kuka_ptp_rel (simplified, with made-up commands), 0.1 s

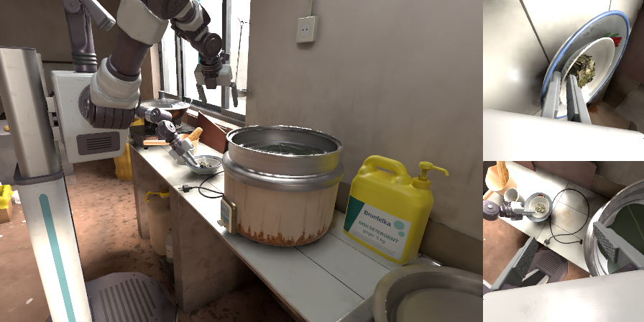R joints -9 135 39 133 -35 22 -40, 434 -159 392, 45 40 -80, 67 -74 0, 104. L joints 59 57 -79 126 -46 -38 12, 489 163 33, 51 -34 -79, 66 -43 62, 13. Torso joints 614. Camera -50 -979 516, 55 76 -34, 82 -57 4

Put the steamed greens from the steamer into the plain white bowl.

R: PTP_REL {A1 0.05, A2 -0.03, A3 0.01, A4 0.06, A5 -0.01, A6 -0.01, A7 0.03}
L: PTP_REL {A1 1.04, A2 0.95, A3 0.20, A4 1.75, A5 -1.57, A6 0.26, A7 1.90}
L: GRIP(19.0)
